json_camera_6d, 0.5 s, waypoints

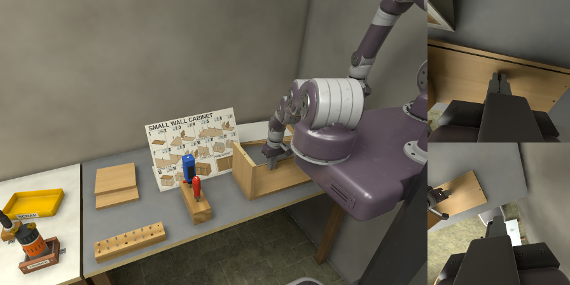R 550 -124 1101, 2 82 57, 98 -12 15, 0. L 273 109 1266, 1 82 57, 93 -22 31, 6. Base. Camera 1659, -2 -82 -57
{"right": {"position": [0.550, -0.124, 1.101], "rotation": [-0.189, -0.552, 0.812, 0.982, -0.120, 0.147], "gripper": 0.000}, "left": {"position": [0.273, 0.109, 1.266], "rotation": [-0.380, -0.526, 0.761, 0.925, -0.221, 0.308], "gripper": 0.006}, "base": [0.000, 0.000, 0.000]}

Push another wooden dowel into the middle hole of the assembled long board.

{"right": {"position": [0.549, -0.124, 1.102], "rotation": [-0.189, -0.552, 0.812, 0.982, -0.121, 0.147], "gripper": 0.000}, "left": {"position": [0.272, 0.113, 1.268], "rotation": [-0.379, -0.525, 0.762, 0.925, -0.221, 0.308], "gripper": 0.021}, "base": [0.000, 0.000, 0.000]}
